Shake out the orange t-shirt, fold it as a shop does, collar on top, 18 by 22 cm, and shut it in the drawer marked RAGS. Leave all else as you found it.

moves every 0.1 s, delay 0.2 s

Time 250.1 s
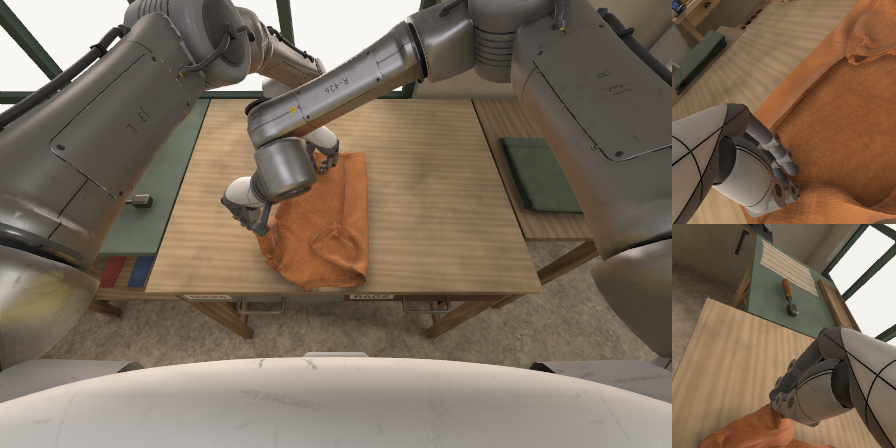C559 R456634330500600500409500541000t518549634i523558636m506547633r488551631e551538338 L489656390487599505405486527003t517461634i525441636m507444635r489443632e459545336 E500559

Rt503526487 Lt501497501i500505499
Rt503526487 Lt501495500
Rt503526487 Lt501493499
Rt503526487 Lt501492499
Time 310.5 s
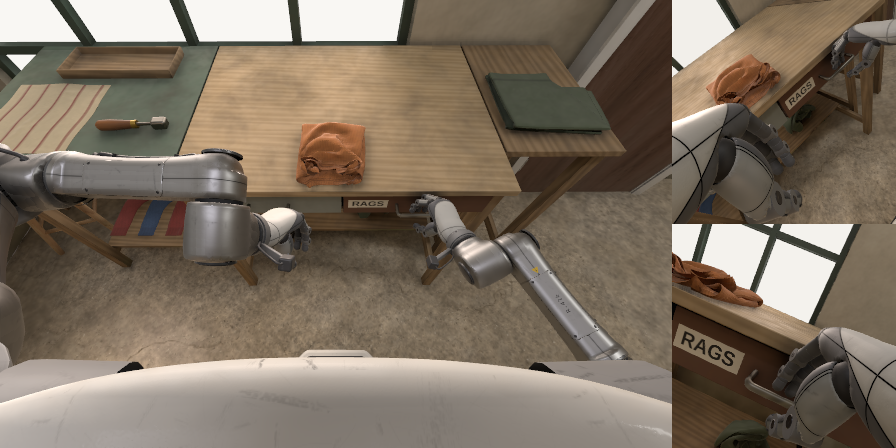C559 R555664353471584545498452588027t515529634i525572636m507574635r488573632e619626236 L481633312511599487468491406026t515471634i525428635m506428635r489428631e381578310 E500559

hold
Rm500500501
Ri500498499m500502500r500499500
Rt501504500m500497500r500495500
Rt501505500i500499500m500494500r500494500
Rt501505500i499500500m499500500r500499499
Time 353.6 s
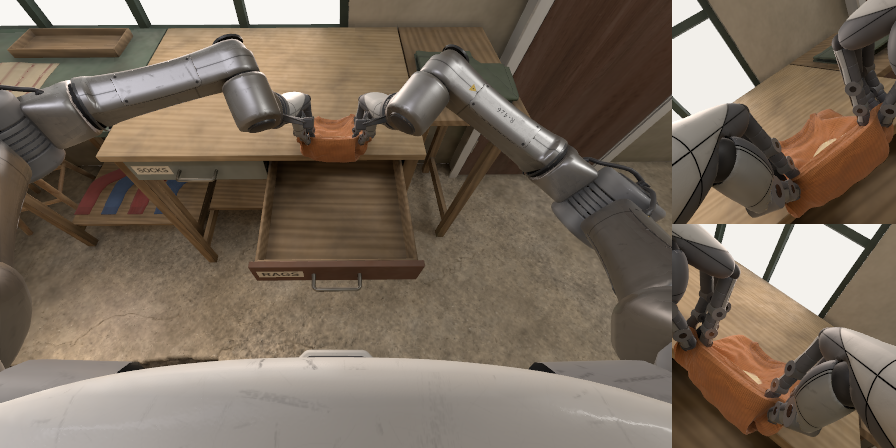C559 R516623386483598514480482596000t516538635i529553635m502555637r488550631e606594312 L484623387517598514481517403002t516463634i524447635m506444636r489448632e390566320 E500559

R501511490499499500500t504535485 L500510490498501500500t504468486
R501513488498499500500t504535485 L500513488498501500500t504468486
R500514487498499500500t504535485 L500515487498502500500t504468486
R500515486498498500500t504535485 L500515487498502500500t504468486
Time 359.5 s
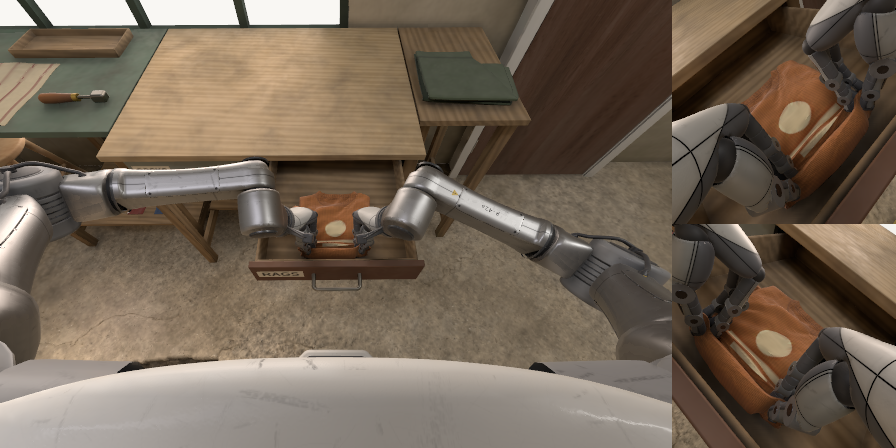C559 R516664332492597477466519592002t517540635i523558637m506557636r488557632e613612291 L484664332509597476467480408003t517462634i524443636m506442636r489443631e387588309 E500559

Rt499493500i500510498m500507499 Li500492499r500495500
Rt500498500i500505498m500502500r500503500 Lt500502500i500499499
Ri500499499m500499500 Li500502500
Rt500505499m500501500r500498500 Lt500499500
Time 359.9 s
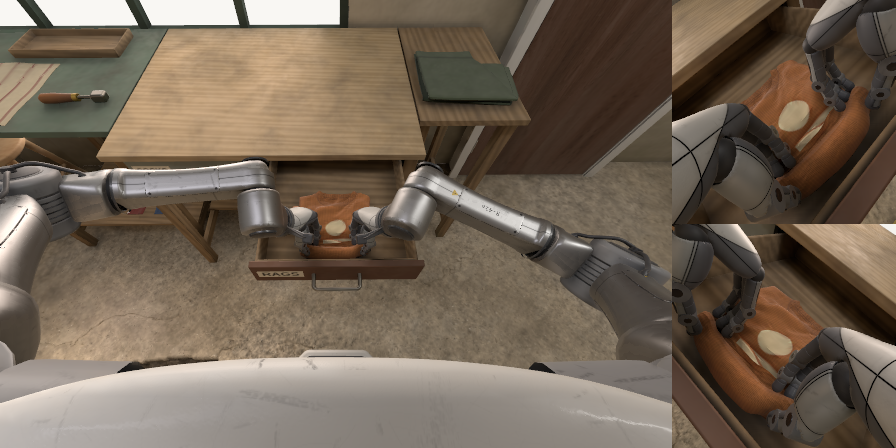C559 R516664332492597477466519592023t515532634i525571635m506570635r488569631e613612291 L484664332509597476467480408022t515468634i525429635m506431635r489432631e387588309 E500559

Rt501510498i499496500m500499499r500497500
Rt501515496i499493499m500497499
Rt501513496
Rt500507498r500499500 Lm500501500
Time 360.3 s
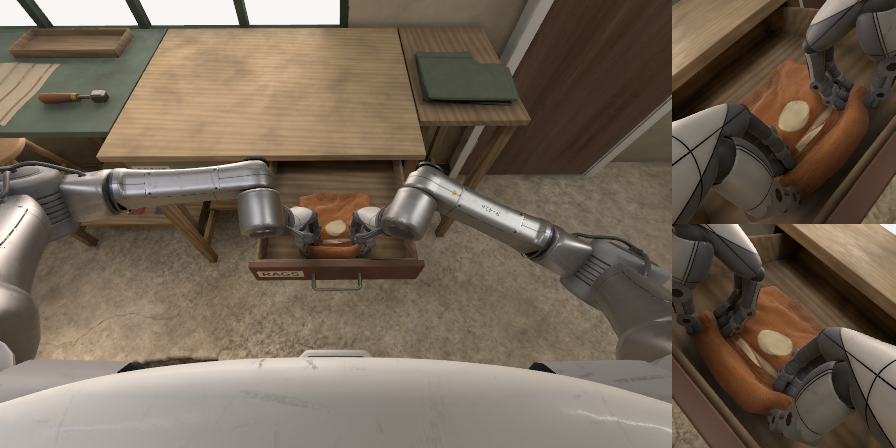C559 R516664332492597477466519592017t516536633i525570635m507570635r488567631e613612291 L484664332509597476467480408021t516467634i525431636m507430635r489431631e387588309 E500559

Rt499501500i500499500r500499500
R500498499t499498501i500499500r500498500 L500497499
R500495497t499497501i500501500m500500501 L500494498501499500500
R500491496501500500500t499497501 L500490497
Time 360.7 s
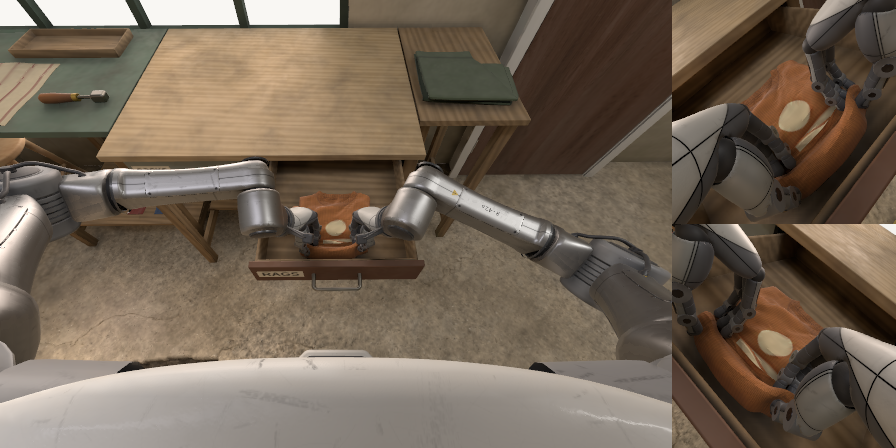C559 R516664332492597477466519592007t518544632i524566634m507567634r489565631e613612291 L484664332509597476467480408020t516467634i525431636m507431635r489431631e387588309 E500559

R500486495502500500500t499497501 L500486495502499500500
R500481495503500501500t499497501i500501501m500501500 L500480495503500499500
R501476494504500501500e504496500 L500475494504500499500
R501471493504501501500t499498501e504495501 L500471493504499499500
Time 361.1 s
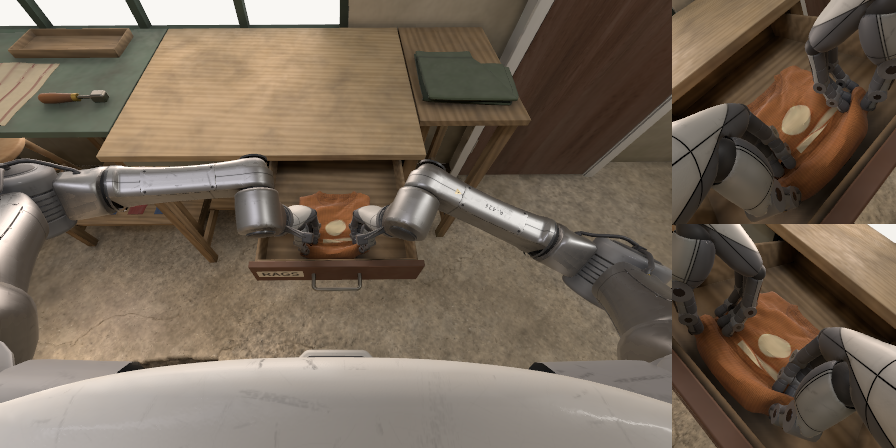C559 R516659330491597480466516593013t517539633i524568635m507568635r489564631e614610292 L484658331509597479468483407020t516467634i525431636m507431635r489431631e386586309 E500559

R500466492504501502500r500499500e504493504 L500467492504499499500
R504464490504501502500t499495500i500501500r500505500e507490504 L496464489504499499500
R511463486505500501500e513487500 L489463484504499499500
R518467480505500501500 L483468478505500498500
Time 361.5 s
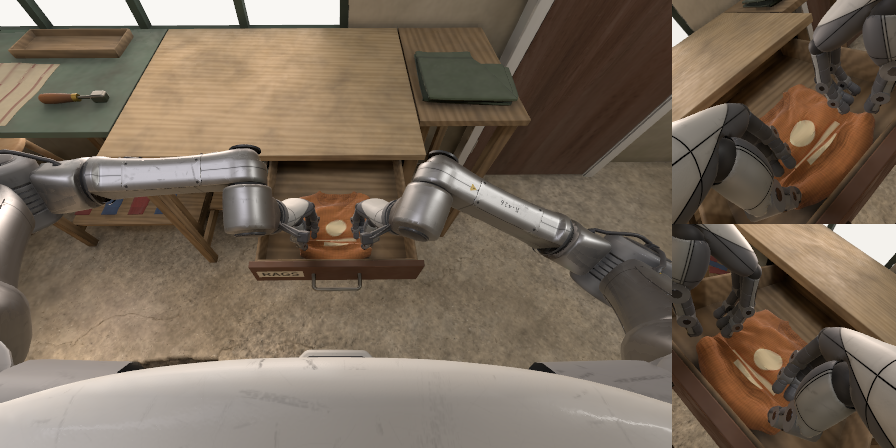C559 R517647328489598485467510594015t516537634i524568635m507568635r489564631e615608292 L484647329511598485469489406020t516467634i525431636m507431635r489431631e384582309 E500559

R521475474504501501500 L479475473505500498500
R520483473504501501500 L479483473504499499500
R517490477504501501500 L484489477504499499500e481513473
R511494485503500501500 L490494485e485534465
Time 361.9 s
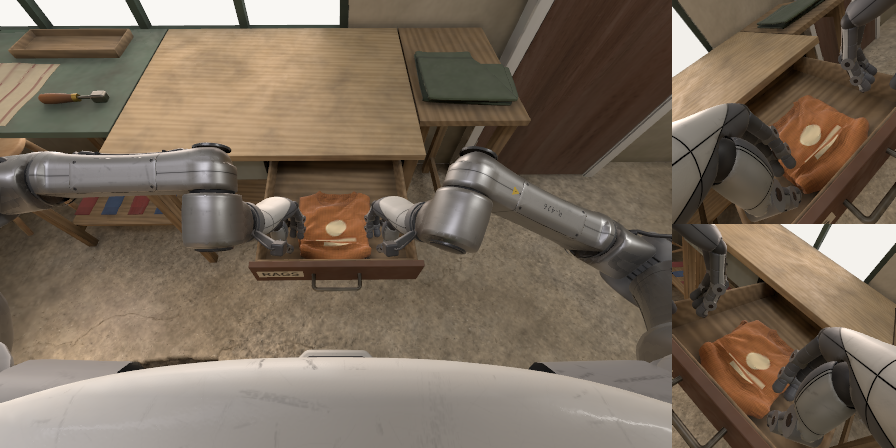C559 R524635320487599492468503595020t516533634i524569635m507568635r488569631e623603289 L477635320514599492469497405020t516467634i525431636m507431635r489431631e376575305 E500559

R505498492 L494498493501500500500e492528474
hold
hold
L501500499
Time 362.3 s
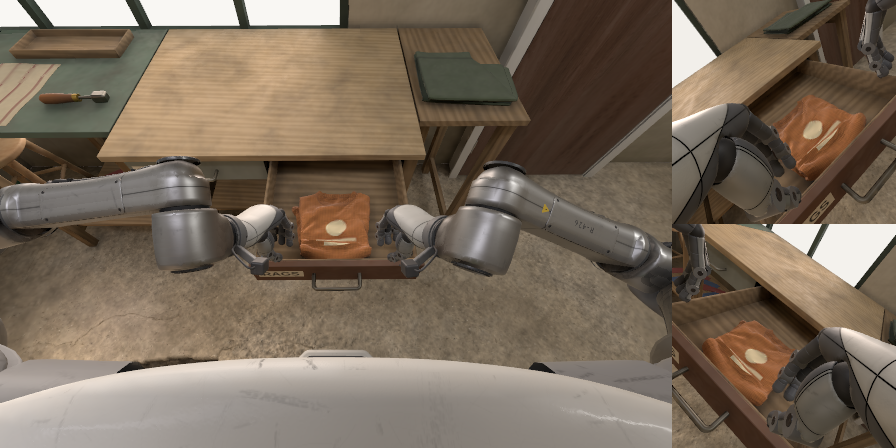C559 R528633315485599496468499595020t516533634i524569635m507568635r488569631e629601284 L473633315515599495470500405020t516467634i525431636m507431635r489431631e370583294 E500559

R500499499
hold
Le500508495
L500500499
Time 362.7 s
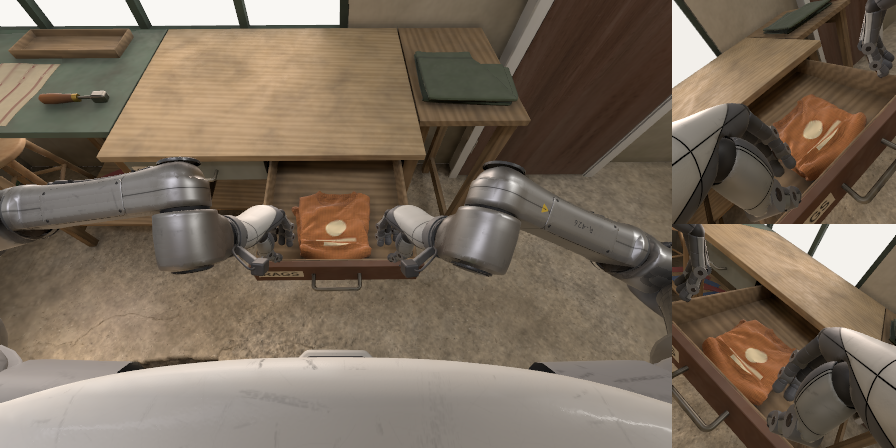C559 R528633315486599496468500595020t516533634i524569635m507568635r488569631e629601284 L473633315514599495470500405020t516467634i525431636m507431635r489431631e370583294 E500559

hold
hold
R501501505i500499500m500499500r500499500 L499501504t500499500i500502500m500501500r500502500
R501502512500500499500i501500500m500501500r500497500 L498502511500500501500t500498500i500501500r500503500
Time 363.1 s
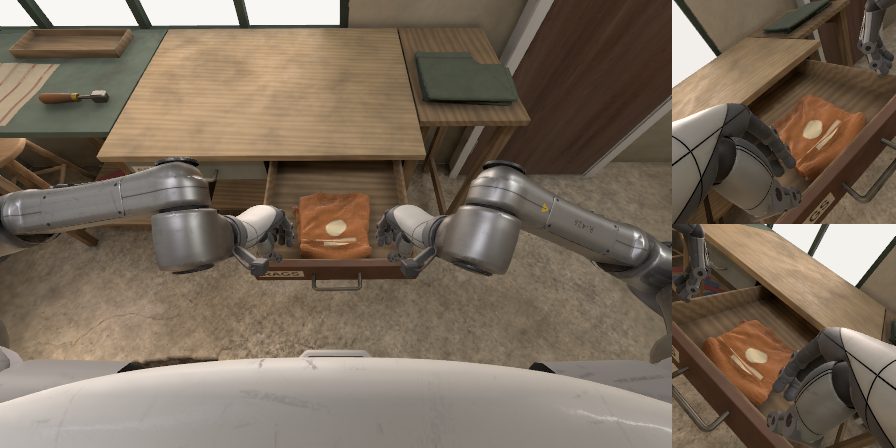C559 R528633315486599496468500595020t516533634i524569635m507568635r488569631e629601284 L473633315514599495470500405020t516467634i525431636m507431635r489431631e370585292 E500559

R502504519499500498500t500506499i500496499m500499500 L496504519500501502500t501492498i499505499m500502499
R502506524499499498500t500500501i500499500r500499500 L495506524500501502500t500498500i500502500m500502500
R503507526499499498500t500500501m500500501e497497508 L494507526500501502500t500496499i500503499m500501500
R503506527500499498500t500507498i499496499m500498499e496498508 L494506526500501502500t500502501i500499501
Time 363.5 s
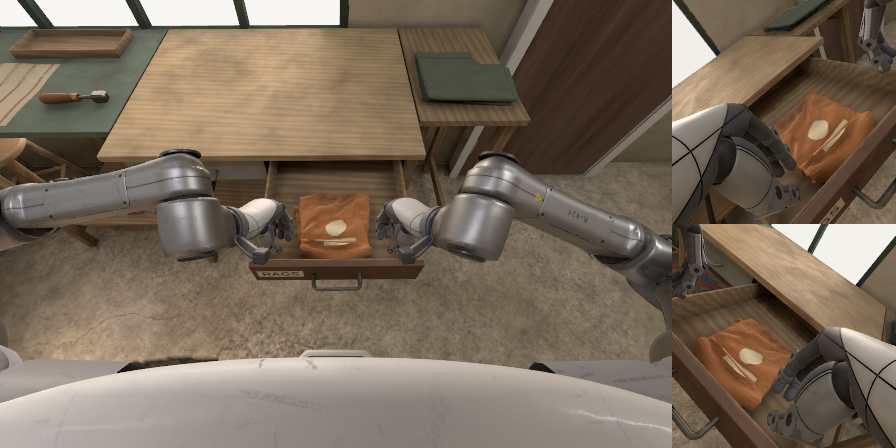C559 R528635323488599494467501594016t516535634i525566635m507568635r489566631e629599287 L472635322512599494469498405012t517462633i525435635m506433635r489434631e370583293 E500559

R502507526500499498500t500501500i500499500m500499500 L495507525500501502500i500499500m500501500
R503509525500500498500t500504499i500499500m500498500 L495510524500500502500
R503512524500500498500t500508498i500497499m500497499 L496512524499500502500t500501500
R503514523499499498500t500499500i500501500m500499500 L496513523499501502500
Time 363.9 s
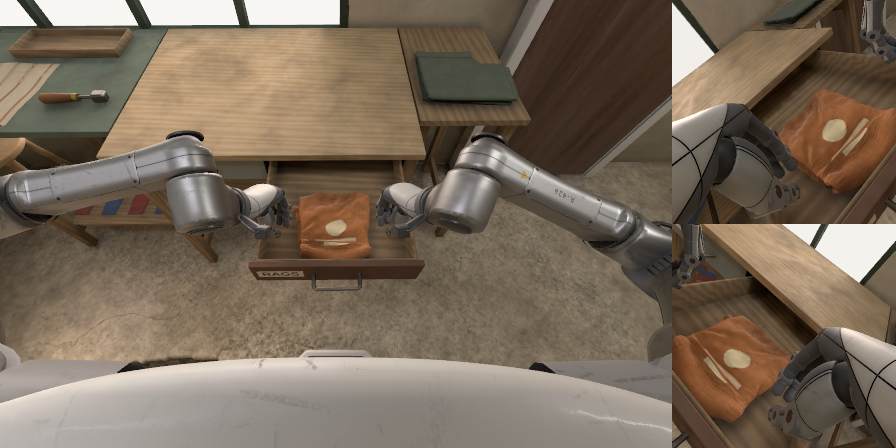C559 R529638332491599493466503594012t516537634i524565635m507567635r489567631e627598289 L469638332509599494468497405013t516464634i525434635m506434635r489434631e370581295 E500559

R502515523499499498500t499495502 L496514523500501502500
R502515522500499498500t499494502m500501501 L497516522500501502500
R502517519500499498500i500500501 L497518519500501502500
R502519516 L497519516500501502500
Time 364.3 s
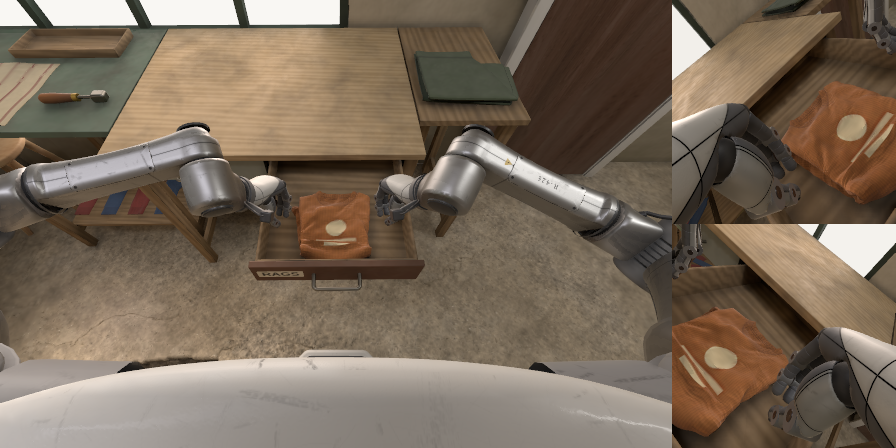C559 R531644342494599491465506594013t516537634i524566635m507565635r489567631e625598292 L467644342506600492467495406014t516464634i525434635m506434635r489434631e372581297 E500559

R502522511500500499500e493510498 L498522511500500501500
R501524506 L500524506
R500526503 L500526502
R500526501 L500526501
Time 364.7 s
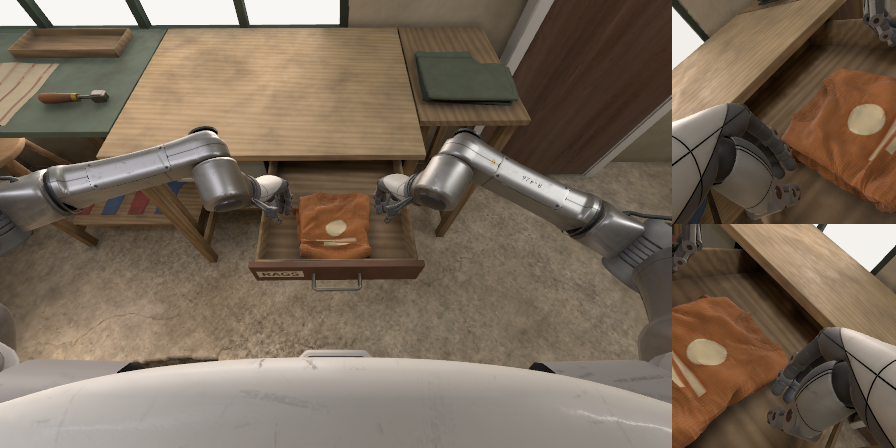C559 R531653348496599491465507593013t516536634i524565636m507566635r489567631e623600293 L467653348504600491466493406014t516464634i525434635m506434635r489434631e374584298 E500559

R500522500 L500523501
R500516500 L500516501
R501508500 L500508499
hold
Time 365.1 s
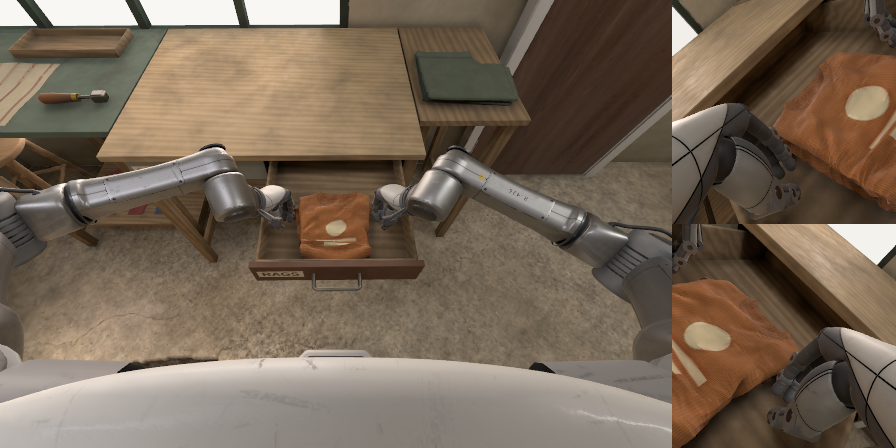C559 R531663349496599491465507593013t516536634i524565636m507566635r489567631e621604291 L466663349504600491466493406014t516464634i525434635m506434635r489434631e377589297 E500559

R500499499
hold
hold
hold
L500499501
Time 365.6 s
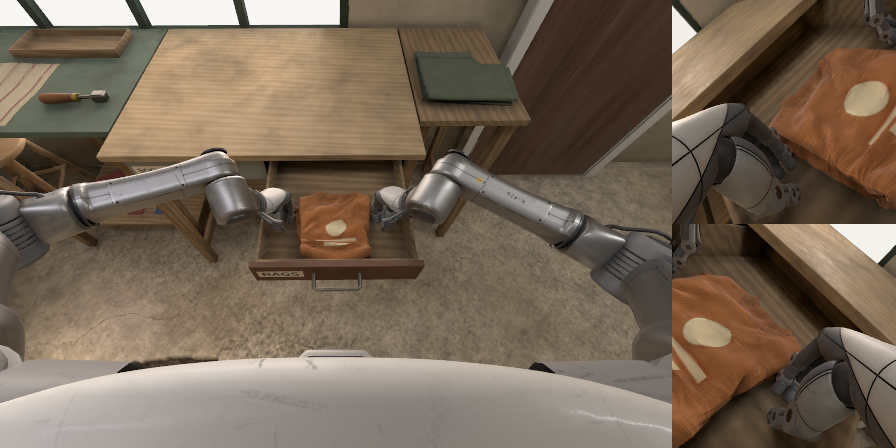C559 R531665349496600491465507593013t516536634i524565636m507566635r489567631e621605291 L467665349504600491466493406014t516464634i525434635m506434635r489434631e377591297 E500559

R500499500
L500498501
hold
L500499499
hold
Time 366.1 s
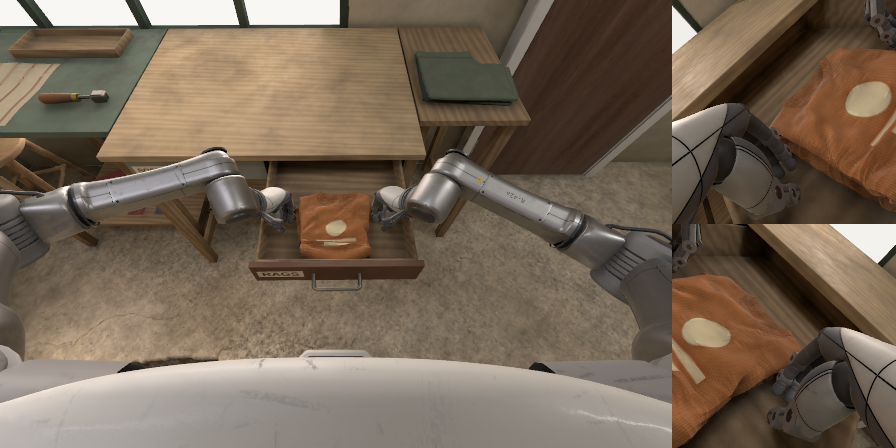C559 R531665350496600491465507593013t516536634i524565636m507566635r489567631e620605291 L467665349504600492466493406014t516464634i525434635m506434635r489434631e377590297 E500559

R500500499
L500500499e501504498
R500502499 L500502499
R500503498 L500503499
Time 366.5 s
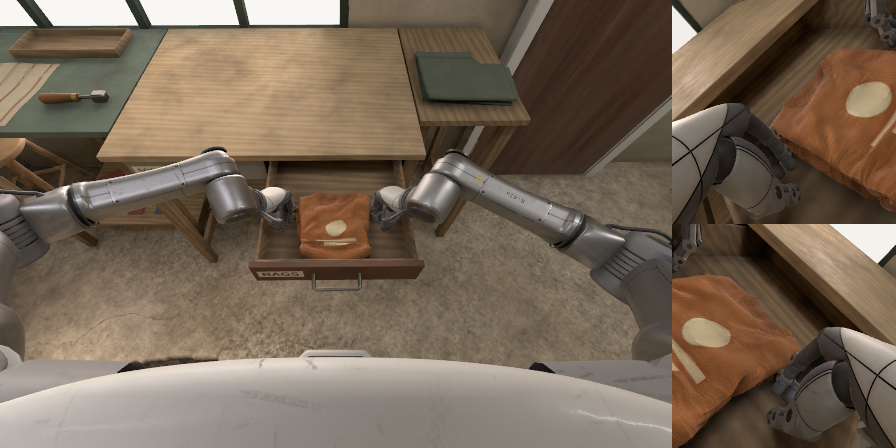C559 R531665350496600491465507593013t516536634i524565636m507566635r489567631e620605291 L466665349504600492466493406014t516464634i525434635m506434635r489434631e377591297 E500559

R500503498 L500504498
R500503499 L499504498
R500504499 L499504498
R500504499 L500504498
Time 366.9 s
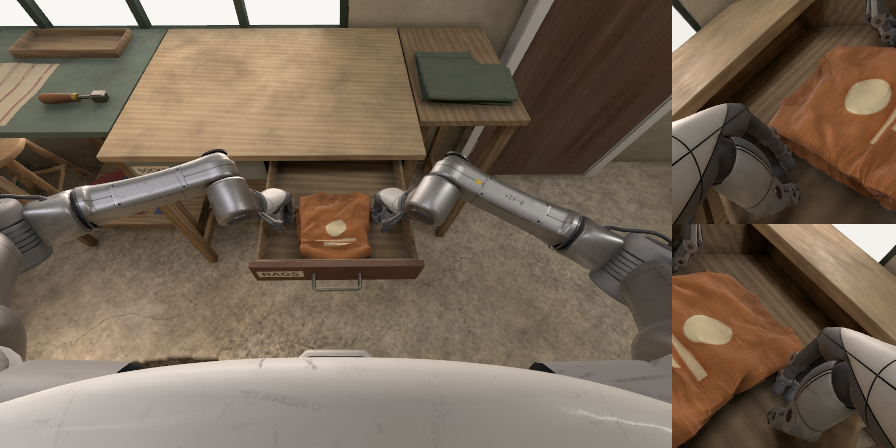C559 R531666349496600491465507593013t516536634i524565636m507566635r489567631e620605290 L466666349504600492466493406014t516464634i525434635m506434635r489434631e377592296 E500559

R500503499 L500504498
R500502499
L500501499
hold
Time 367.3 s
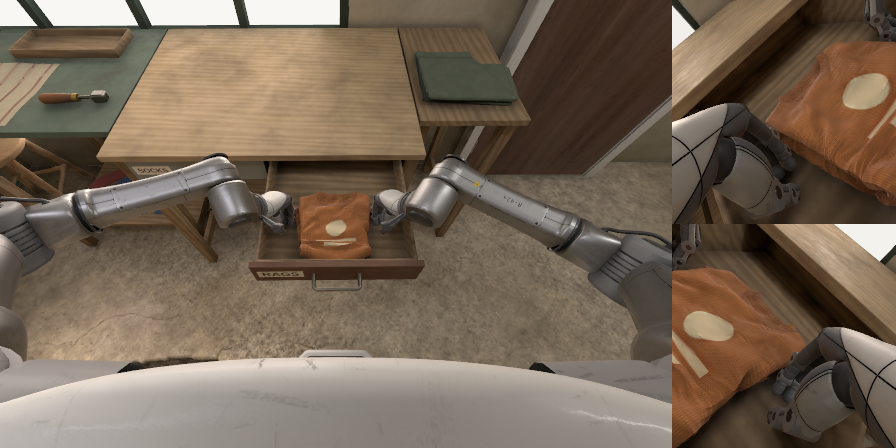C559 R531668349496600491465507593013t516536634i524565636m507566635r489567631e620606290 L466668349504600491466493406014t516464634i525434635m506434635r489434631e377593296 E500559

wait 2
R499499501 L501499501
R499499503 L502499503
R498500506 L504499505
R497500508 L506499507
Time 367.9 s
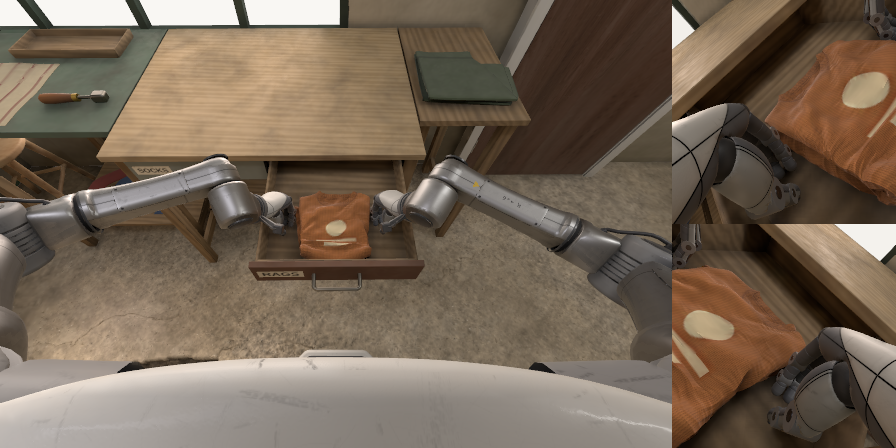C559 R531668350496600491465507593013t516536634i524565636m507566635r489567631e620606290 L466668349504600492466493406014t516464634i525434635m506434635r489434631e378593296 E500559

R496499509e493503505 L507499507
R496499509 L507499507
R496499508 L507499507
R496499508 L507499507
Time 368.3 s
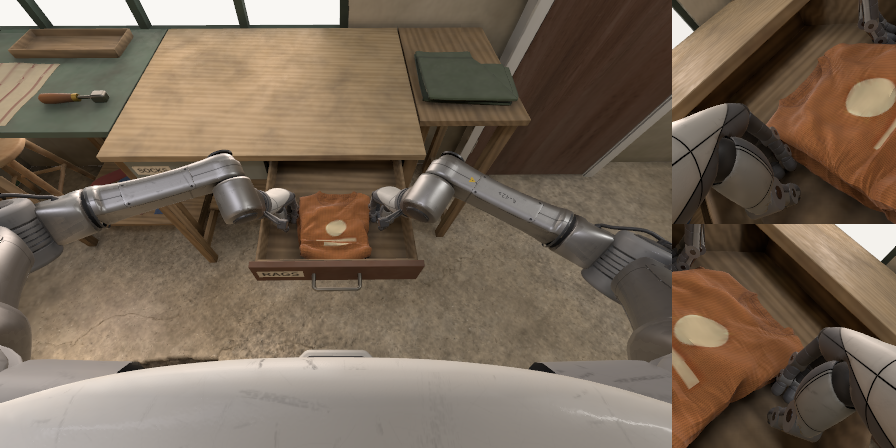C559 R530668353496600491465507593013t516536634i524565636m507566635r489567631e617607292 L469668352504600491466493406014t516464634i525434635m506434635r489434631e381594298 E500559

R496499508 L507499507
R496499508 L507499507
R495499508 L507499506
R495499508 L507499507
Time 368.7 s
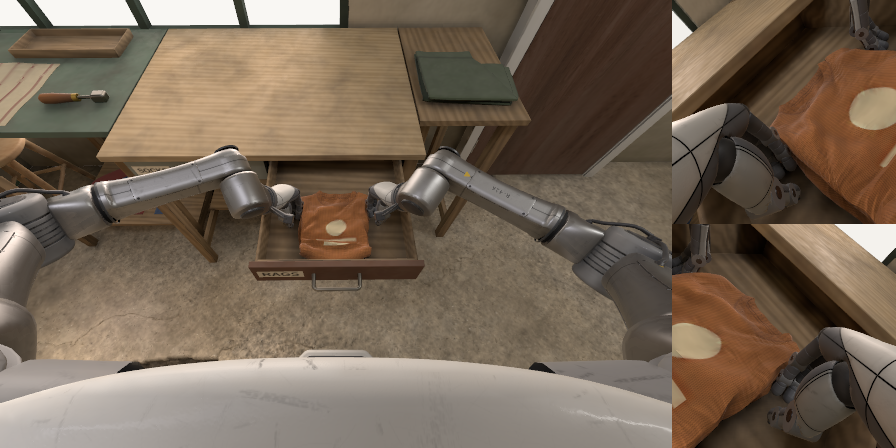C559 R528668357496600491465507593013t516536634i524565636m507566635r489567631e615606295 L472668355504600491466493406014t516464634i525434635m506434635r489434631e384594301 E500559

R496499508 L506499507
R496499508 L506499507
R497499507 L504499506
R498499505 L503499504
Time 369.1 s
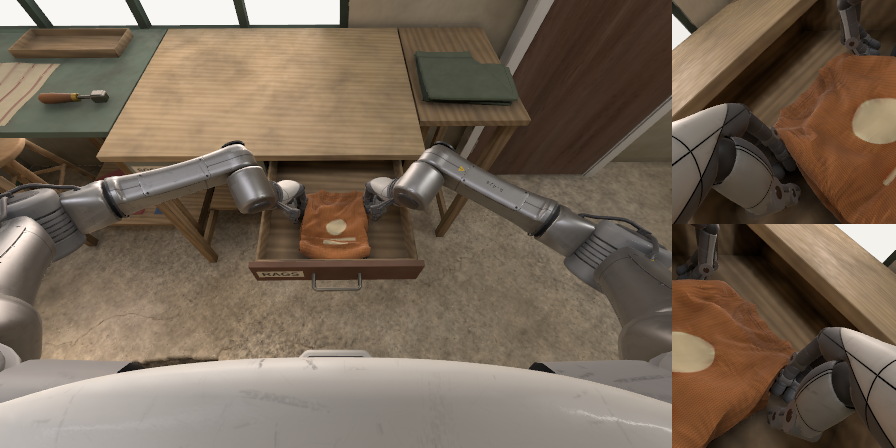C559 R526668360496599491465507593013t516536634i524565636m507566635r489567631e613606297 L474668358504600491466493406014t516464634i525434635m506434635r489434631e386594303 E500559

L502499502
hold
hold
hold
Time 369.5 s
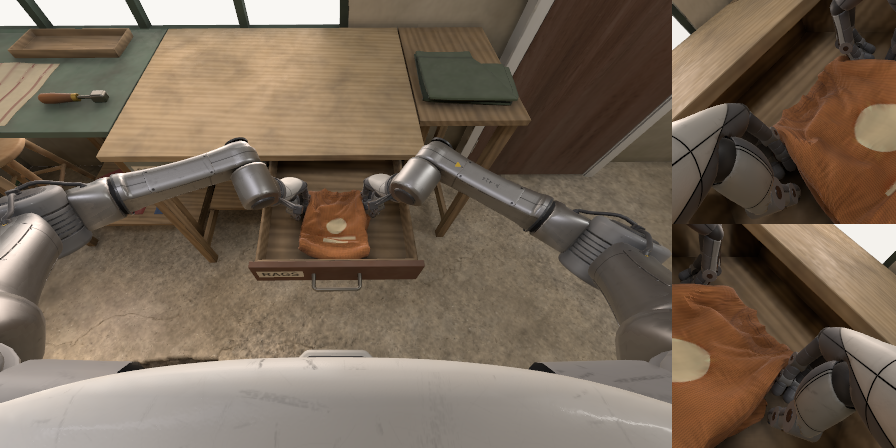C559 R525668363496600491465507593013t516536634i524565636m507566635r489567631e611606298 L475668360504600491466493406014t516464634i525434635m506434635r489434631e388594304 E500559

R503499499 L498499499
R505499498 L497499498
R508499496 L496500497
R509499495 L495500497
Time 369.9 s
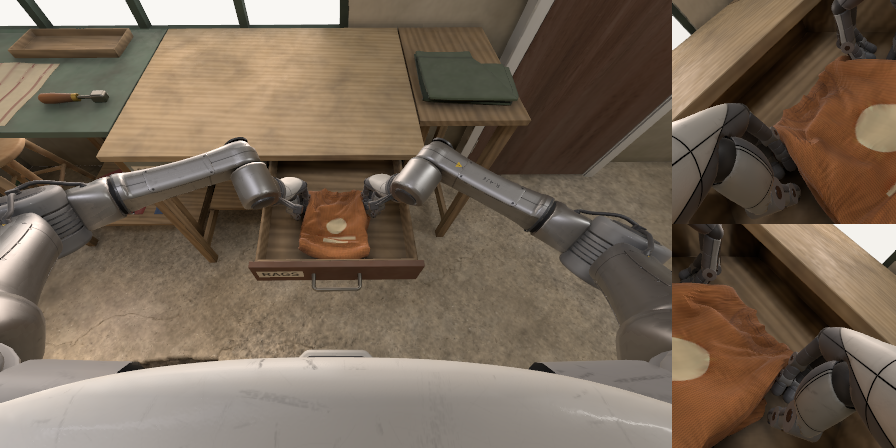C559 R526668362496600491465507593013t516536634i524565636m507566635r489567631e612606298 L475668360504600492466493406014t516464634i525434635m506434635r489434631e387594304 E500559

R509499494 L494499496
R507499493 L495499496
R505499491 L495499496
R504499489 L496499497
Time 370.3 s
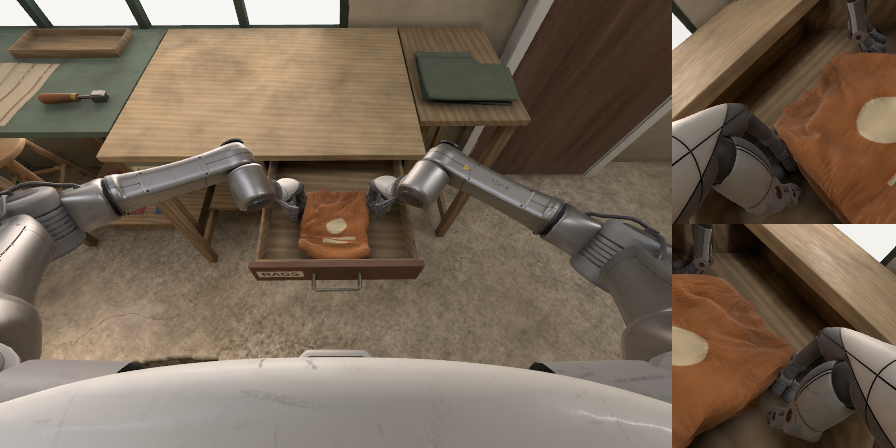C559 R529668361496600491465507593013t516536634i524565636m507566635r489567631e615605296 L473668359504600492466493406014t516464634i525434635m506435635r489434631e386594303 E500559

R503499488e504504492 L496499497
R502500488 L497500497
R501500490 L497500497
R501500493 L498499498
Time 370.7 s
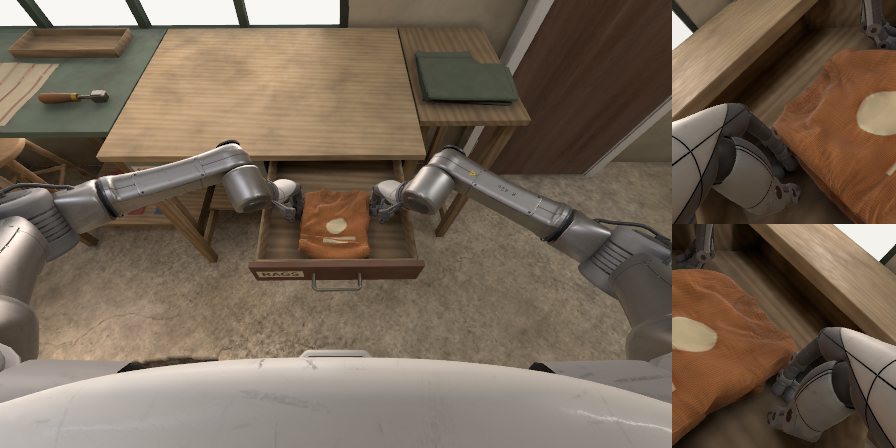C559 R531668356496600491465507593013t516536634i524565636m507566635r489567631e618606293 L471668358504600492466493406014t516464634i525434635m506434635r489434631e384593302 E500559

R500499496
R500499498 L500499499
hold
hold
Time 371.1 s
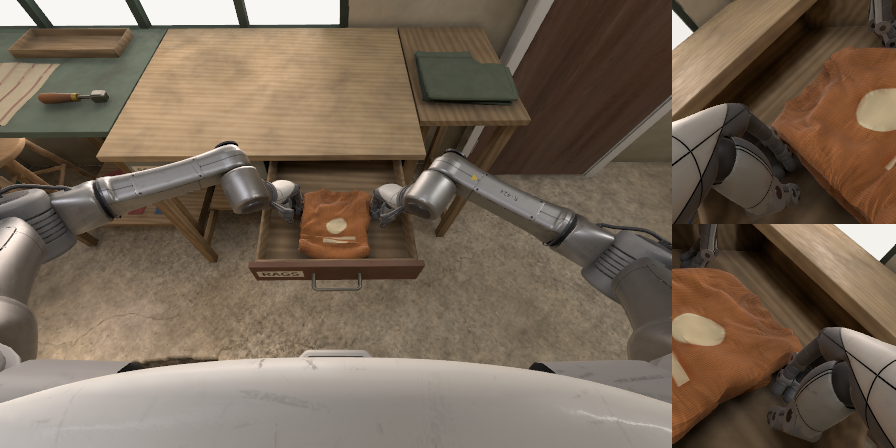C559 R531668354496600491465507593013t516536634i524565636m507566635r489567631e618606292 L471668358504600492466493406014t516464634i525434635m506434635r489434631e383593302 E500559

R500499499 L496497497
L493495495
L491494494
L492494494
L495496496
L498498498
